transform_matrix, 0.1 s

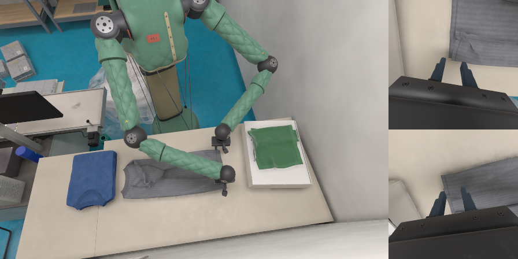R 893 10 104, -3 0 -100, -30 -95 1, 36. L 696 103 108, 5 -2 -100, -43 -90 0, 36. Base. Camera 1077 -226 1313, -42 18 -89, 44 90 -3
right matrix: 0.953 -0.303 -0.027 0.893 -0.303 -0.953 -0.003 0.010 -0.025 0.011 -1.000 0.104; gripper: 0.036
left matrix: 0.900 -0.434 0.049 0.696 -0.433 -0.901 -0.022 0.103 0.054 -0.002 -0.999 0.108; gripper: 0.036
base: 0.000 0.000 0.000

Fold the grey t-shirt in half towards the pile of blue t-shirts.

right matrix: 0.942 -0.336 -0.001 0.898 -0.336 -0.942 0.001 0.033 -0.001 -0.001 -1.000 0.098
left matrix: 0.937 -0.345 0.050 0.689 -0.345 -0.938 -0.019 0.108 0.053 0.000 -0.999 0.098
